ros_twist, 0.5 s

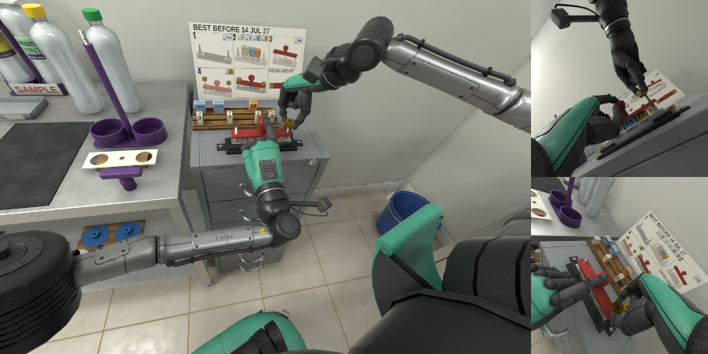R 478 -337 940, 1 0 -100, 98 18 1, 10, tips 16 30 124, 15 64 125, 7 45 62, -10 43 56, -22 42 51. L 475 -256 888, 86 -25 -44, -43 10 -90, 0, tips 32 -78 94, 30 -115 119, 6 -40 64, -10 -37 59, -22 -38 55. Base. Head -31 40. Camera 156 -43 1224, 52 -40 -76, -50 -86 10

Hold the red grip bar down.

right_twist: {linear: {x: 0.000, y: 0.000, z: 0.010}, angular: {x: 0.00, y: 0.00, z: 0.00}}
right_gripper: {position: 0.000}
right_thumb: {thumb_x: 0.000, thumb_y: 0.000, thumb_z: 0.000}
right_index: {index_x: 0.000, index_y: 0.000, index_z: 0.000}
right_middle: {middle_x: 0.000, middle_y: 0.000, middle_z: 0.000}
right_ring: {ring_x: 0.000, ring_y: 0.000, ring_z: 0.000}
right_little: {little_x: 0.000, little_y: 0.000, little_z: 0.000}
left_twist: {linear: {x: 0.000, y: 0.000, z: 0.006}, angular: {x: 0.00, y: 0.00, z: 0.00}}
left_gripper: {position: 0.000}
left_thumb: {thumb_x: 0.000, thumb_y: 0.000, thumb_z: 0.000}
left_index: {index_x: 0.000, index_y: 0.000, index_z: 0.000}
left_middle: {middle_x: 0.000, middle_y: 0.000, middle_z: 0.000}
left_ring: {ring_x: 0.000, ring_y: 0.000, ring_z: 0.000}
left_little: {little_x: 0.000, little_y: 0.000, little_z: 0.000}
cmd_vel: {linear: {x: 0.000, y: 0.000}, angular: {z: 0.000}}
head: {pan: 0.00, tilt: 0.00}
